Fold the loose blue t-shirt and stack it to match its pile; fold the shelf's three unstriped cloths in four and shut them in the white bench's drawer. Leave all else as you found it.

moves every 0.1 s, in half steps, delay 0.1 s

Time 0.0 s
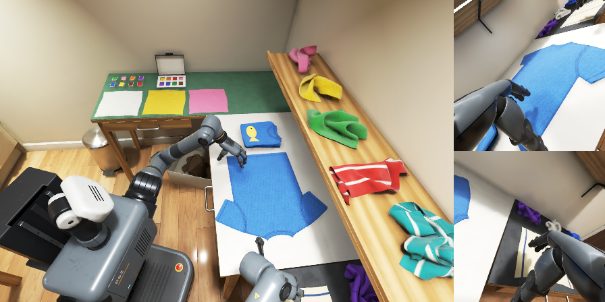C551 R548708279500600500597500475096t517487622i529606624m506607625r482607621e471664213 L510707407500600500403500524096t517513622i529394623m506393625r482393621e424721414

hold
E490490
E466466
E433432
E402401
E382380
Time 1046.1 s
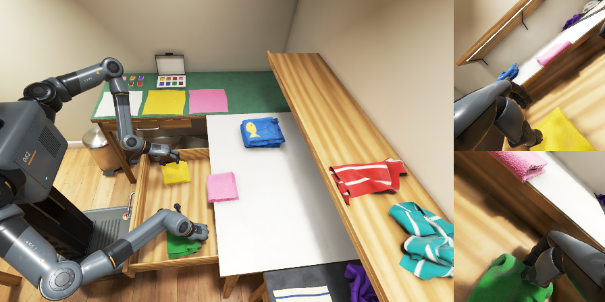C551 R473751333480598497597520513004t516533624i524553626m506554624r487542558e390675276 L434727417531595505406531488056t517490623i527417624m506418625r487460566e368639482

R506500501502500486500t501478500i503528499m500523500r500499508
R506498501502500486500t501478500i502523498m500521500
R506498501502502486500t500492499i501508499m500509500
R506500501502502488500i500501500m500503500r500500501
R508498501502500488500t500502500
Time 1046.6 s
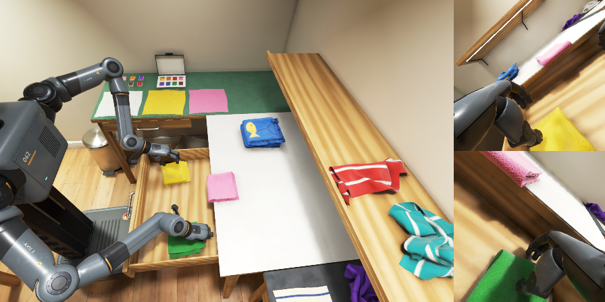C551 R475751333492600499599508513052t517512623i527581624m506581625r487541566e387677275 L434727417531595505406531488056t517490623i527417624m506418625r487460566e368639482

R510496501502500486500
R510498501502500486500
R510498501502500488500
R508496501502500488500
R506496499500500486500
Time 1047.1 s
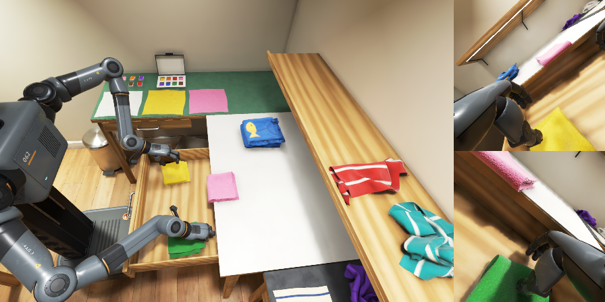C551 R479750334505600501599495513050t517513624i527580625m506580625r487541567e384680274 L434727417531595505406531488056t517490623i527417624m506418625r487460566e368639482

R504494501502500486500
R500488500502500488500
R494482499501500492500
R492474499501500492500
R490470499501500492500e491490480
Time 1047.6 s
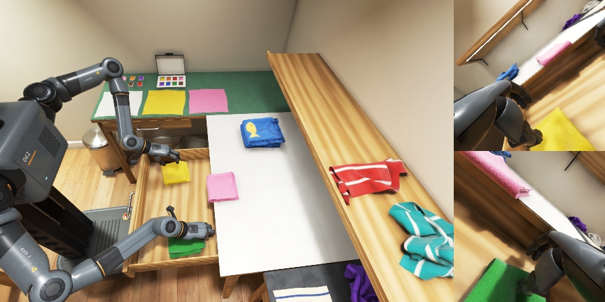C551 R478746334515599502598485513050t517513624i527580625m506580625r487541567e381681272 L434727417531595505406531488056t517490623i527417624m506418625r487460566e368639482

R488464498501500492500
R486462498501500492500
R484464498
R482466497
R478466497
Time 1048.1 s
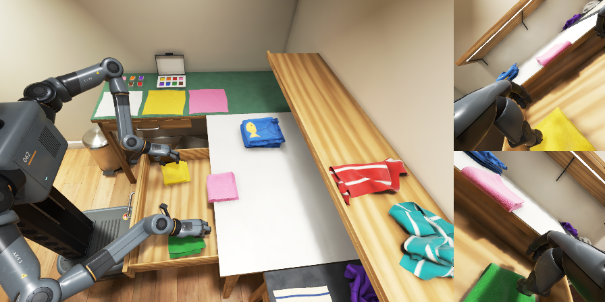C551 R475736333520598503597480512050t517513624i527580625m506580625r487541567e378678266 L434727417531595505406531488056t517490623i527417624m506418625r487460566e368639482

R470468498500500502500
R464466495499500504500
R464466495499500504500
R478480497
R492496499
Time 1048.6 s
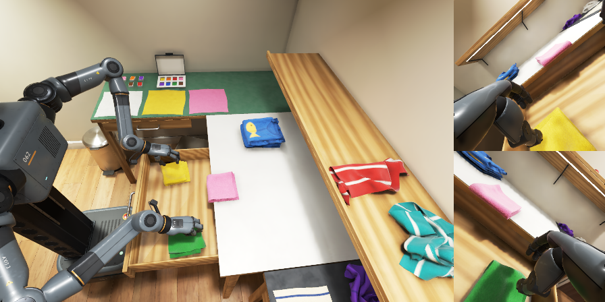C551 R466728332518598503598482512050t517513624i527580625m506580625r487541567e374673260 L434727417531595505406531488056t517490623i527417624m506418625r487460566e368639482

L500500500
hold
R498498500 Lt500497500i500503500m500503499
R491494495500500498500 L500500498498504500500t500495500i499505500m500505499
R483490490501500496500e486484484 L503500496498506500500t500496500i500502500m500502499
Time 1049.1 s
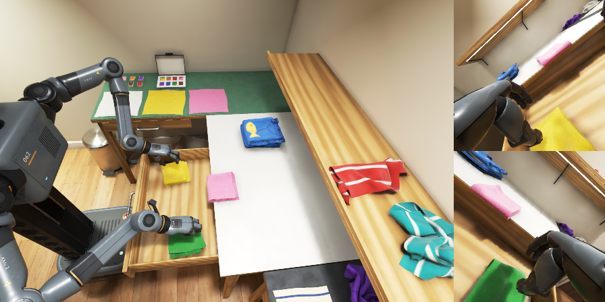C551 R465728331518598503597481512050t517513624i527580625m506580625r487541567e373672259 L434727417531595504406531489051t517487623i527419624m506420624r487460566e367639483

R476486484501500494500 L505500495500508498500t501484499i499507500m500507499r500500498
R470484482501500494500 L505500493500510498500t500498500i500501500m500501500r500500501
R469484477499500492500 L505500491500512500500t501486498i499508499m500508499r500500499
R467484477499500492500 L507498491500512498500t500506500i500499500m500498501r500500501
R463484475501500492500 L509498491498514498500
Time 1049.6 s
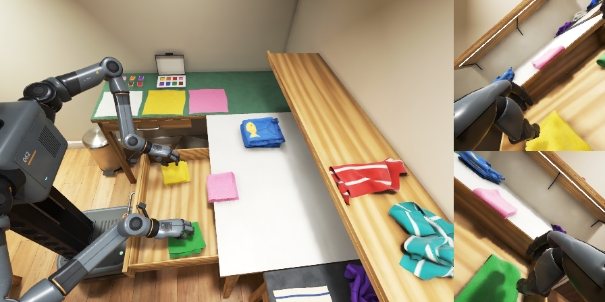C551 R458723326525597503596475512050t517513624i527580625m506580625r487541567e365667253 L436727415532595501405532498033t517476623i526426624m506427624r487460566e367639483

R462484472501498492500 L507500491498514498500
R462484472501498490500 L508500489498514498500
R460486470501500490500 L508500489498514498500
R458490468501500490500e454464479 L510500489498516498500
R458490468502500488500e456458482 L510500489500516498500
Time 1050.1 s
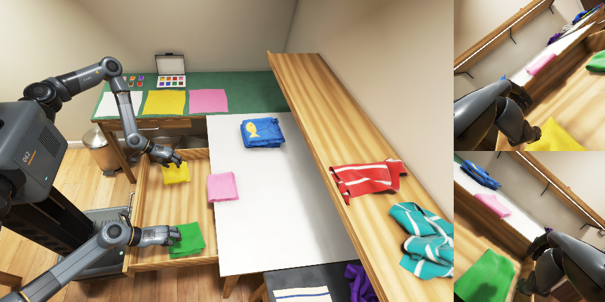C551 R447719318534594504593466513050t517513624i527580625m506580625r487541567e352658245 L438727412534594495407534511045t517484623i526423624m506423625r487460566e366639483

R458490468502500488500 L508500489500516498500
R458492468502500488500 L508500489498516500500e502494500
R460494468502500488500 L507500491498514500500
R462494468502500488500 L507500491500514498500
R464496469501500490500e458470496 L509500491498514498500
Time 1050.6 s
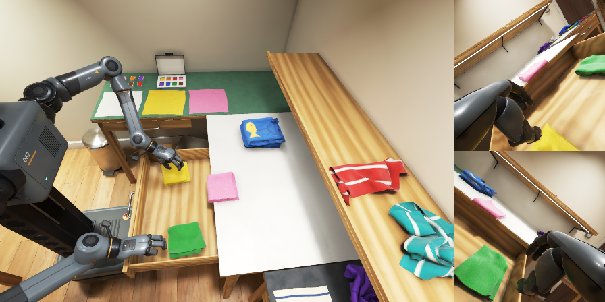C551 R436716309545589506588455512050t517513624i527580625m506580625r487541567e339648242 L441727409534593491410536524045t517484623i526423624m506423625r487460566e367638483

R466498469499500490500e462476499 L507500491498512498500
R470498471499500490500e456488500 L507500493500510498500
R471498474501502492500e453496501 L507500493500510500500
R475498476503502492500e455502504 L505500493498510500500
R481500479501500494500e461504505 L503500494498508498500
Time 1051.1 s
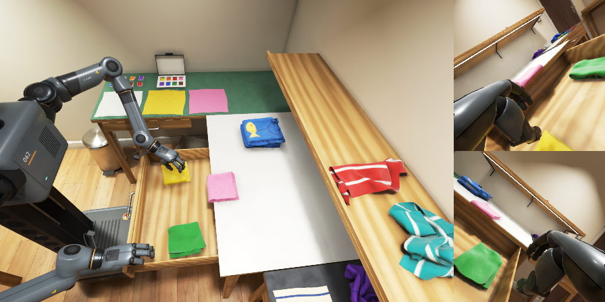C551 R428716302552585507584447511050t517513624i527580625m506580625r487541567e327644242 L443727406534593486413537533045t517484623i526423624m506423625r487460566e367639483

R490500486e475502503 L502500498500504498500
R497500495500500498500e494500501
R500500500
hold
hold
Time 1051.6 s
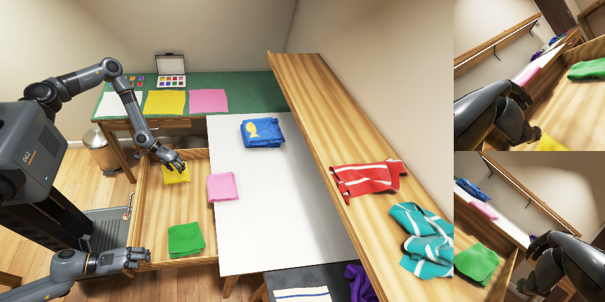C551 R427716300554584507583446511050t517513624i527580625m506580625r487541567e324644242 L443727406535593486414538535045t517484623i526423624m506423625r487460566e366640483

hold
R511500510499500504500t500505500i500495500m500495500
R520500517499500508500
R525500522499500510500i500495500m500495500
R529500522498500512500t500504500i500495500m500496500
R533502525498500514500t500504500m500497500
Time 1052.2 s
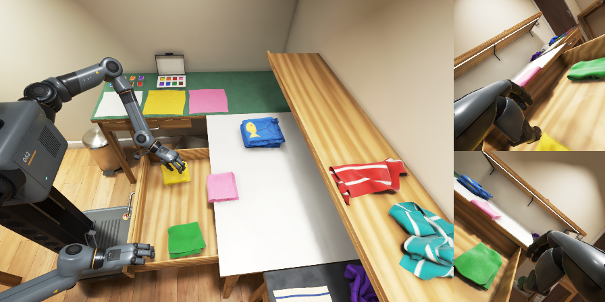C551 R432716305548588506587452512039t517518624i526574625m506574625r487541567e335643241 L443727406535593486414538535045t517484623i526423624m506423625r487460566e366640483

R533502527498500514500t500508499i500496499m500496499r500500499
R537502527498500514500t500501500i500499500m500499500r500499500
R538504528498500514500t500507499i500496500m500496499r500500499
R540506530498500514500t500498501i500501501m500501501r500500501
R540506532498500516500i500501500
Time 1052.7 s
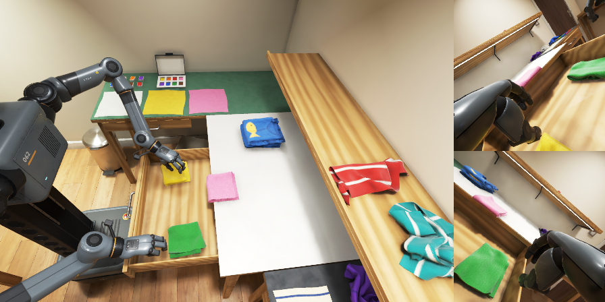C551 R442718312535594504593465513028t517525623i526570625m506570624r487540566e348649243 L443727406535593486414538535045t517484623i526423624m506423625r487460566e366640483

R542506530497500518500
R544508531497500518500t500498500
R546510535500500514500
R548512535501500510500
R548514535499500510500
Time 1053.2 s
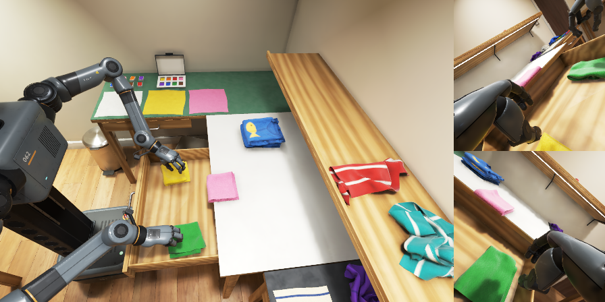C551 R454721321521598503597479513034t517521624i526572624m506572625r487540567e363660249 L443727406535593486414538535045t517484623i526423624m506423625r487460566e366640483

R549516537499500510500
R551520538499500508500
R550524535499500508500e553528540
R544524531499500508500
R540526528499500508500
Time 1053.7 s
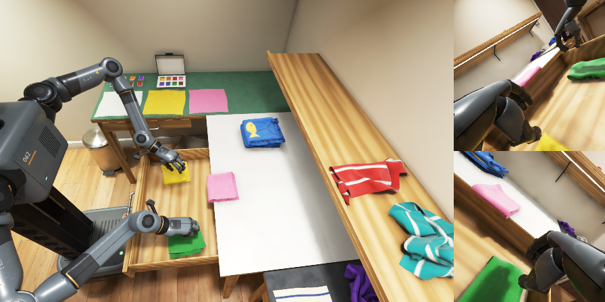C551 R467727331512599502598488514034t517521624i526572624m506572625r487540567e377668260 L443727406535593486414538535045t517484623i526423624m506423625r487460566e366640483

R537528523499500508500
R532528517499500508500
R525530510499500506500
R520532505499500506500
R514534502499500506500
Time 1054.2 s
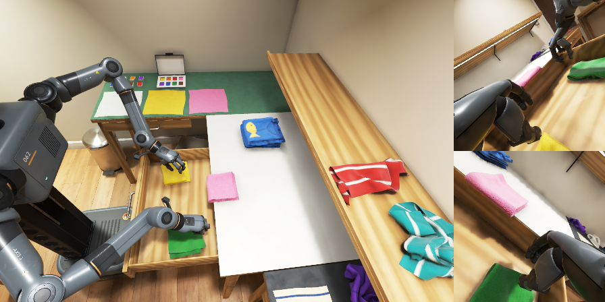C551 R475736335504600500599496514034t517521624i526572624m506572625r487540567e385673269 L443727406535593486414538535045t517484623i526423624m506423625r487460566e366640483

R512536502
R510538501500500502500
R508538501499500504500
R504534501
R502528500500500502500
